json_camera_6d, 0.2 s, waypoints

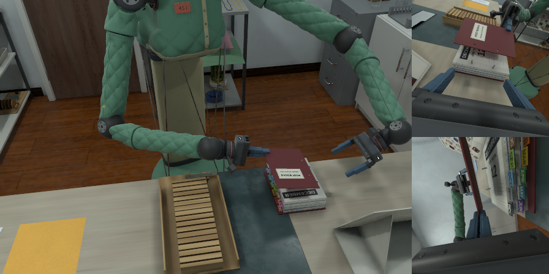R 221 57 1342, 99 7 10, -12 80 59, 2. L 484 89 1295, -82 51 27, -12 -61 78, 110. Base. Camera 1012, -3 -79 -62
{"right": {"position": [0.221, 0.057, 1.342], "rotation": [0.041, 0.597, -0.801, -0.121, 0.799, 0.589], "gripper": 0.002}, "left": {"position": [0.484, 0.089, 1.295], "rotation": [-0.564, -0.606, -0.561, -0.120, -0.612, 0.782], "gripper": 0.110}, "base": [0.000, 0.000, 0.000]}

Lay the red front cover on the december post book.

{"right": {"position": [0.234, 0.066, 1.355], "rotation": [0.029, 0.607, -0.795, -0.116, 0.792, 0.600], "gripper": 0.000}, "left": {"position": [0.484, 0.088, 1.295], "rotation": [-0.565, -0.605, -0.561, -0.119, -0.613, 0.781], "gripper": 0.110}, "base": [0.000, 0.000, 0.000]}
